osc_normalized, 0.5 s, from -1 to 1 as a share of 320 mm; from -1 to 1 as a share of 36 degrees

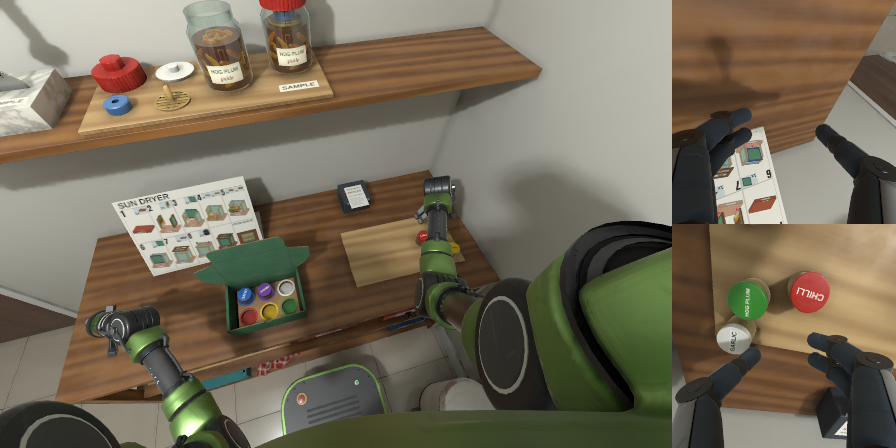R 592 -503 114, 12 5 -99, -31 95 1, 48, tips 0 -33 146, 12 32 147, -12 32 146. L 462 541 139, 45 35 -82, -2 92 38, 66, tips 0 42 145, 12 -41 147, -12 -41 147. Base. Camera 102 -18 939, 54 -14 -83, -25 -97 0

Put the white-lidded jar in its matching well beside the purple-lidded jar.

[0.056, -0.140, -0.002, 0.002, -0.005, -0.033, 0.23, 0.000, 0.000, 0.000, 0.000, 0.000, 0.000, 0.000, 0.000, 0.000, 0.000, -0.001, 0.000, 0.000, 0.000, 0.000, -0.05, 0.000, 0.000, 0.000, 0.000, 0.000, 0.000, 0.000, 0.000, 0.000, 0.000, 0.000, 0.000]
